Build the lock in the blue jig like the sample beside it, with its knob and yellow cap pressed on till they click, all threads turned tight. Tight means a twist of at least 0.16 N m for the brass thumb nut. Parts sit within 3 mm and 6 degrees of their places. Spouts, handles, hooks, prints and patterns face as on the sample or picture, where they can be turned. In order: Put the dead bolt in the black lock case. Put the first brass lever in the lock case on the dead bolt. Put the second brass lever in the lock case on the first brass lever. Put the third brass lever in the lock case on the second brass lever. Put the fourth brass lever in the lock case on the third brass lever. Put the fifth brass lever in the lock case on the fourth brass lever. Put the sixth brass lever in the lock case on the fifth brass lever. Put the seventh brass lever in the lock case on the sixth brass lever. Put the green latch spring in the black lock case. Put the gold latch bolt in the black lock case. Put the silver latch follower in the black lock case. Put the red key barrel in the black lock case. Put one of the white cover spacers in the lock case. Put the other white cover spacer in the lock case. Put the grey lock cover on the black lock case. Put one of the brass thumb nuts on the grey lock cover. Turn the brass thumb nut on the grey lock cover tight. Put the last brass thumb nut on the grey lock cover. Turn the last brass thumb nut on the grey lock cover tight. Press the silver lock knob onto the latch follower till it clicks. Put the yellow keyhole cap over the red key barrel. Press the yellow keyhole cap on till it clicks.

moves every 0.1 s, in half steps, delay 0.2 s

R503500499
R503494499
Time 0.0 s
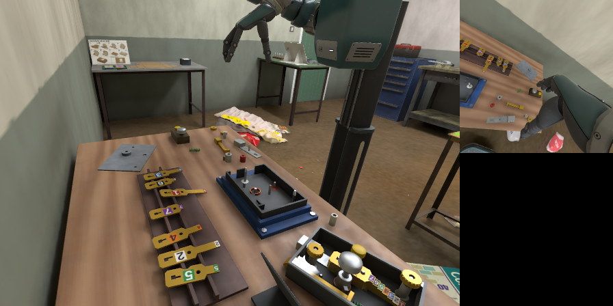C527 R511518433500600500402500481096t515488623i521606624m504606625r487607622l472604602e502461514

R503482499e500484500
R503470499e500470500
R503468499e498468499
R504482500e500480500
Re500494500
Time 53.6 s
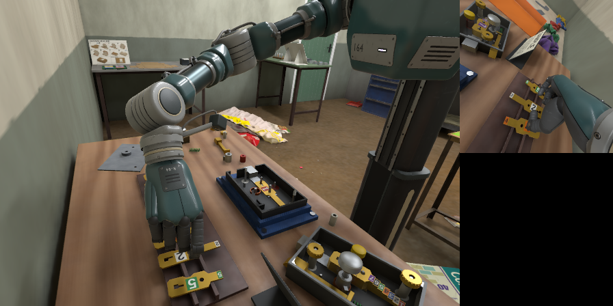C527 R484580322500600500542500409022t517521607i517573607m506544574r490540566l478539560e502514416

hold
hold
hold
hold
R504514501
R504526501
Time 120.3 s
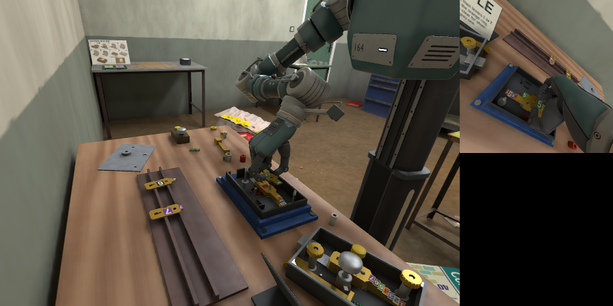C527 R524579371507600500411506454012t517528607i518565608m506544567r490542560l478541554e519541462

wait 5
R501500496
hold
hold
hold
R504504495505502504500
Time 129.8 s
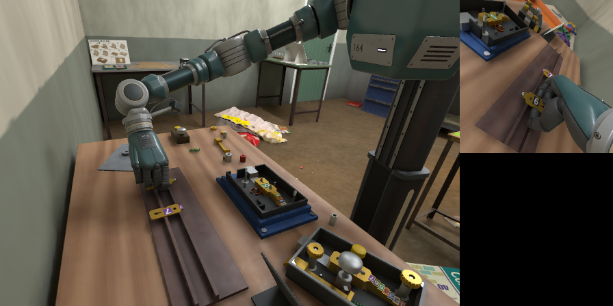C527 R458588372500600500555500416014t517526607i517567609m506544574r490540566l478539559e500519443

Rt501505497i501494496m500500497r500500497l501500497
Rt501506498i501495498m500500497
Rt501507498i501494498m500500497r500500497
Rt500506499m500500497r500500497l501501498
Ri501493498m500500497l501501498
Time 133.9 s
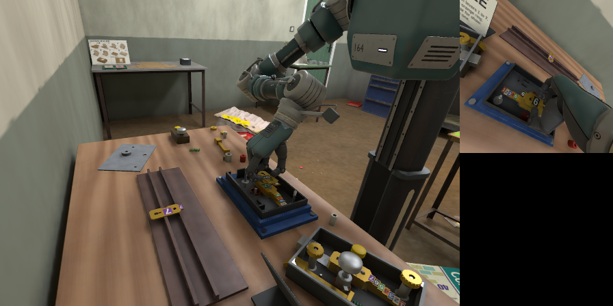C527 R522580372507600500411506455012t517528607i517565608m506544566r490542560l479540554e520541464

R504508495517496506500
R501506496e492496488
R502508501
R502510501
R503510499
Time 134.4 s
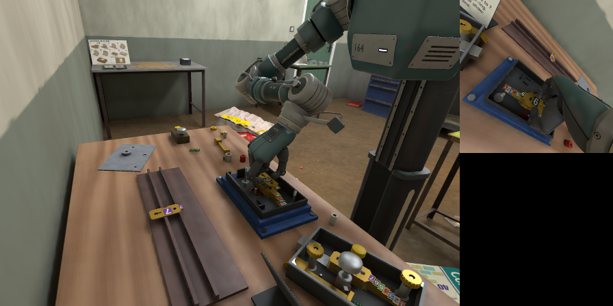C527 R523581372503600509411507454012t517528607i517565608m506544566r490542560l479540554e518542459

R503506499
hold
hold
R503500499t500503497
hold
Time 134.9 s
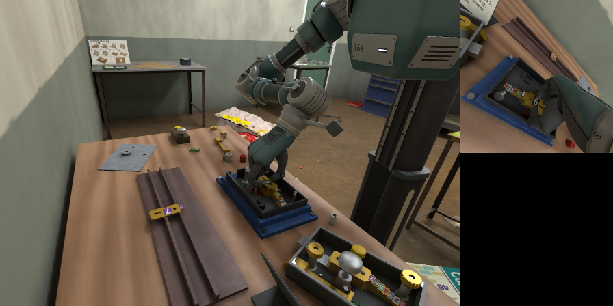C527 R523583373503600509411507454012t517528607i518565608m506544566r490542560l479540554e519542459

Rt500504497i501495499m500500499r500500498l500501499
hold
Rt500505497i501493498m500501498r500501497l500501498
hold
Rm500501498r500501498
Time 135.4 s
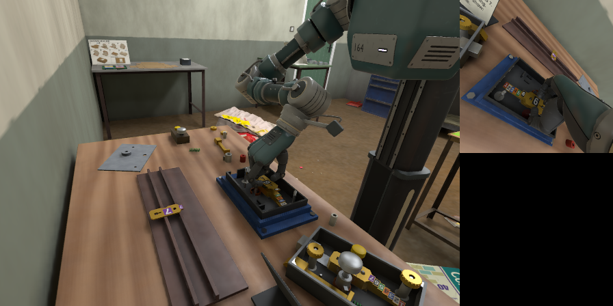C527 R523583373503600509411507454011t517528606i518566608m506544566r490542558l478541553e519542459

hold
R501502496502502501500
R503504499504504500500
R503506499507504498500
R503504499507502498500
hold
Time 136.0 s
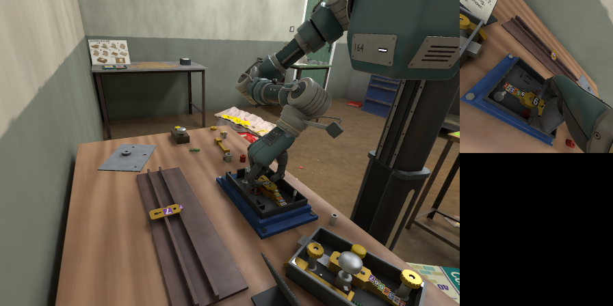C527 R523584373503599510411508456012t517528606i517565608m506545563r490543556l478541551e519542458

hold
hold
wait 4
Rt500503498i501496499
Rt500501500i500499500
Rt500499500i500501500
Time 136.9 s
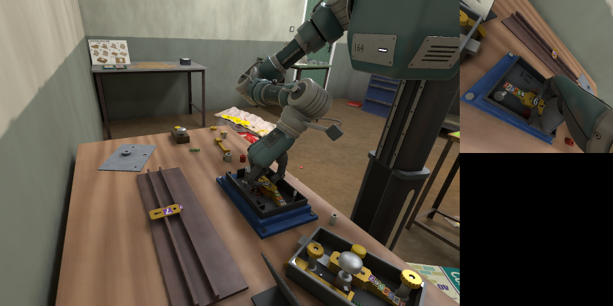C527 R523584373504599513410510457012t517528606i517565608m506545563r490543556l478541551e519542457

Rt500498500i500502500
Rt500497500i500503500
R503502499t499497500i499503500
Rt499497500
Rt499497500
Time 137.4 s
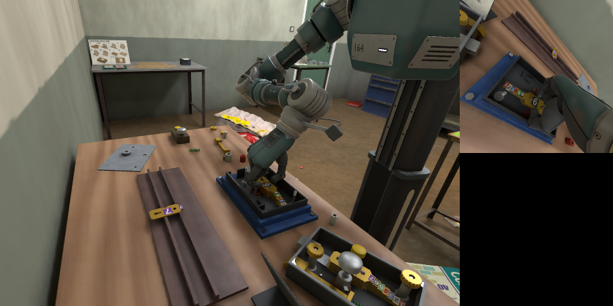C527 R523584373504599513410510457015t517526607i518568608m506545563r490543556l478541551e519542457

Rt500497500
Rt500497500
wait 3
R504482500t501497501i500502500
R501466498
R490460492499490502500t500499501m500499503r500499502l500500502
R478470485499480502500t500501500m500499506r500498504l500499504
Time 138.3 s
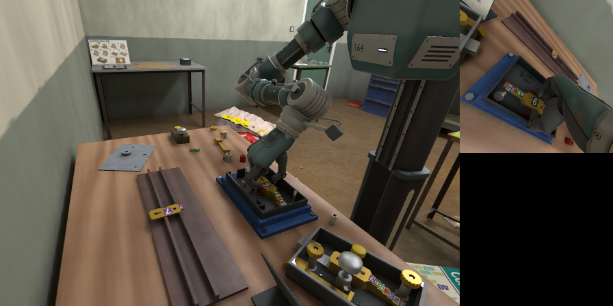C527 R523583373505599514410510457020t516522606i517570608m506545563r490543556l478541551e518542457

R461482479497464501500t500502500m500498508r500499503l500499503e467458519
R446490473496452500500m500499507r500499506l501497504
R433492468494440500500m500500505l501499503
R428492464494436500500r500499505l501499504
R426492463494434500500r500500502l501500502
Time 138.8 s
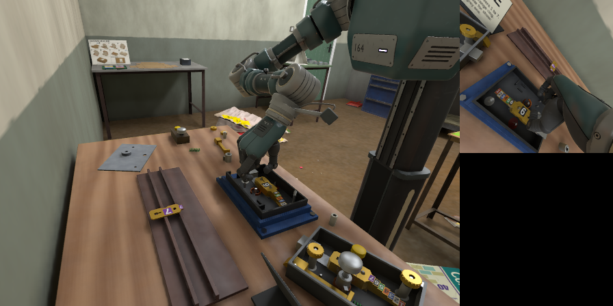C527 R515577369501599513422509438020t517522607i517571608m506543571r490541560l478540555e512535459

R426492463494434498500r500500502l500500502
R424494462493432497500r500500501l500500501
R424498462493434497500
R426502463493436497500
R426504463495436496500
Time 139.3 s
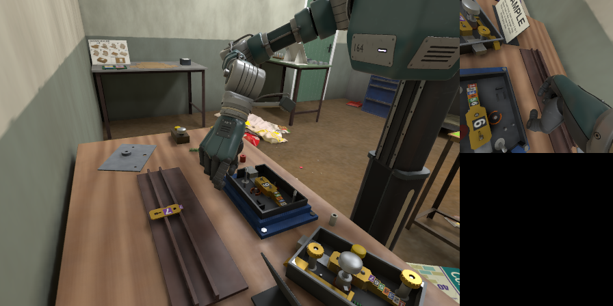C527 R496575361496600508468507405020t517523607i517571608m506544574r490541566l478539559e504521462

R426504463495436496500
R426504463495436496500
R436504467495442496500
R449506472497450497500
R467518481497466497500
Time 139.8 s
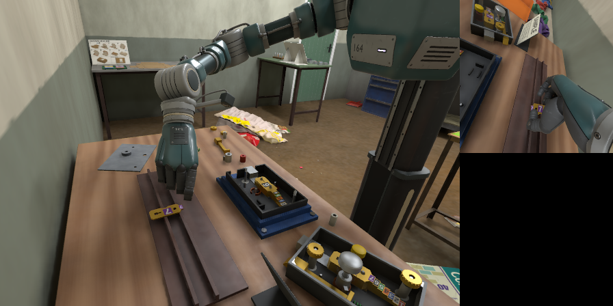C527 R477576352497600503523503403020t517523607i517571608m506544574r490540566l478539559e498514449

R483532489498480499500
R493534497
R498522499501496503500
R502510501
hold
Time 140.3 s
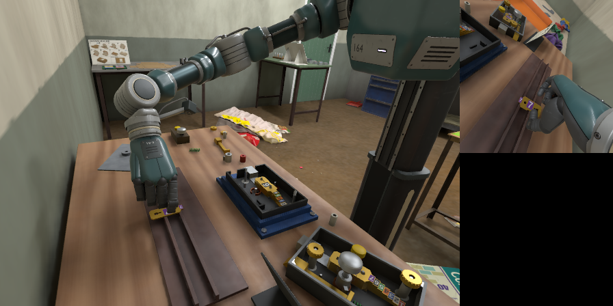C527 R469582347500600500548500412020t517523607i517571608m506544574r490540566l478539559e499517433

R503502499
hold
hold
hold
R503510499
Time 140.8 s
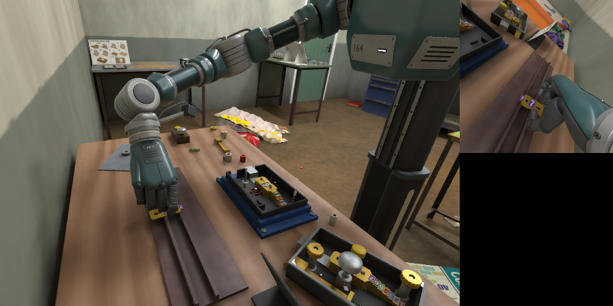C527 R469583347499600500549501413020t517523607i517571608m506544574r490540566l478539559e500518432

R503522499498502499500
R503526497
R503520497
hold
hold
R502504501
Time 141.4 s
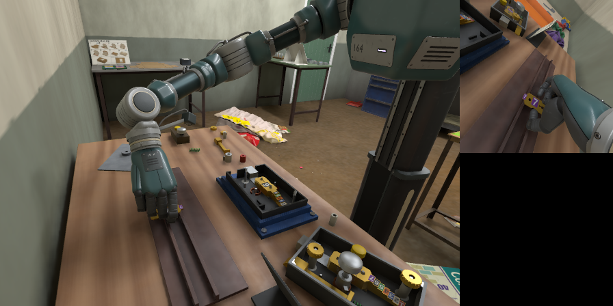C527 R469587347500600499548500412020t517523607i517571608m506544574r490540566l478539559e501520431

hold
hold
Rt500505500i500495500
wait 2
Ri500495500
hold
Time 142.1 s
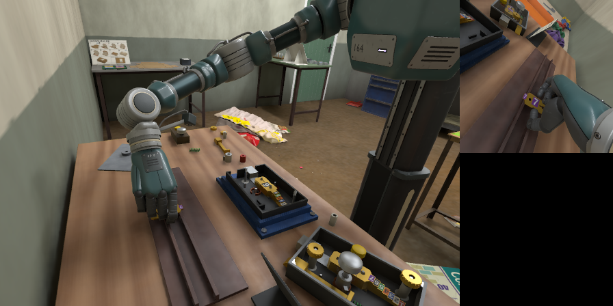C527 R468588347499600499548500412015t517525606i517568607m506544574r490540566l478539559e501520431

Rt500497500i500499500
Rt500501499i500498499r500500499l501500499
Rt501504499i501496498m500500497r500500497l501500497
Rt501506499i501495498
Rm500500497r500500497
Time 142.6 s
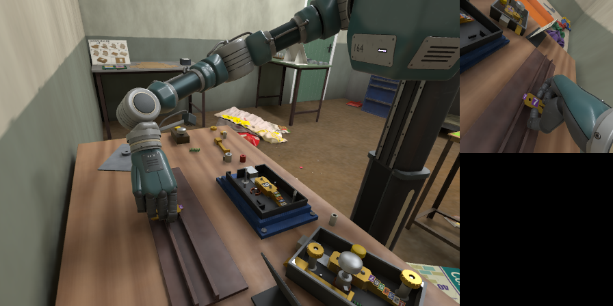C527 R469588347499600499548500412014t517525606i518565607m506544574r490540566l479539559e501520431

Rt500506498i501492497m500500497r500500497l501501497
Rm500500497
Rm500500497r500500497
Rm500500497r500500497l500500498
hold
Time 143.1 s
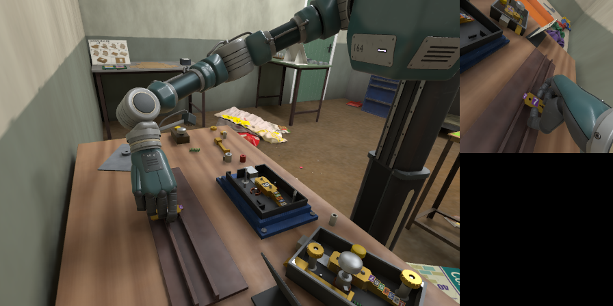C527 R468587347499600499548500412013t517527606i517566608m506544569r490540561l479540555e501520431

R503500499m500500497r500501497l500500498
R504486500
R504468500500502500500e491482512
R511460504500510500500t500506497m500501498r499501499l500501499e487480529
R524464509502518501500e490484548
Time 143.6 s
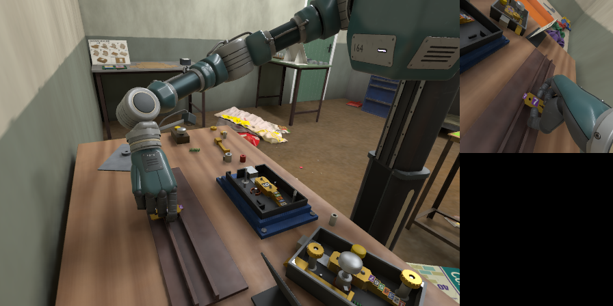C527 R469587347500600500548500412013t517527607i517566608m507544565r490541557l479540552e501520431

R542478518503532499500e494492571
R555482525503544499500r500502499l500501499
R567486532503556499500
R575484533503560499500
R580484533501562498500
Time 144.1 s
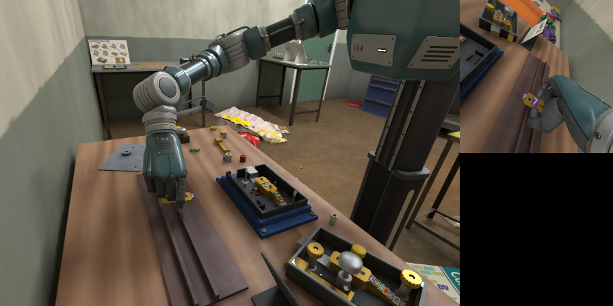C527 R475580350500600501529501404013t517527607i517566608m507545563r490542556l478541551e499516445

R580486531501564498500
R580488531501564496500
R578492530501564496500
R576494531503564499500
R575496533503564499500
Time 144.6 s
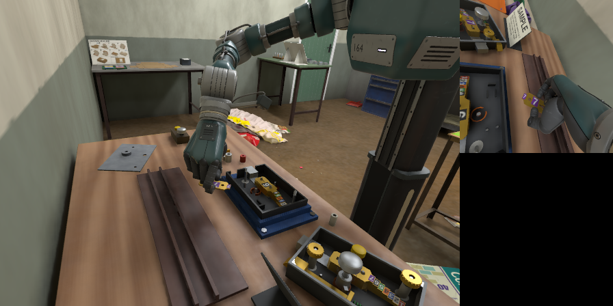C527 R494576359501600502476502403013t517527607i517566608m507545563r490543556l478542550e502515464

R575498533503564499500
R573498532501564498500
R568498528501558498500
R559500525501550498500
R544512519503538499500
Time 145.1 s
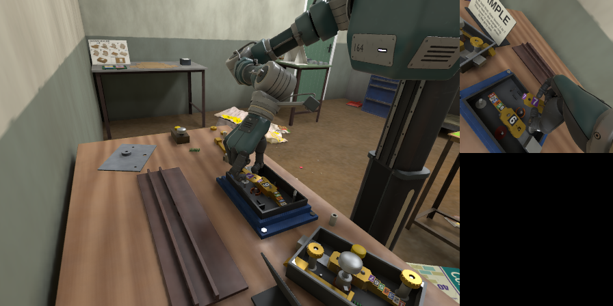C527 R511575367504600501433503426013t517527607i517566608m507545563r490543556l478542550e511529467

R530522511503524499500
R516524504503512499500
R506520500
R503512499
hold
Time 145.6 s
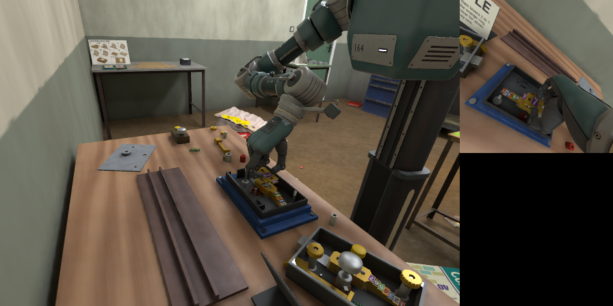C527 R522578372505600499412504454013t517527607i517566608m507545563r490543556l478542550e518539464

hold
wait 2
R503506499500498500500
R503512499
R503514499498498499500e501496509
R503512499e499496508
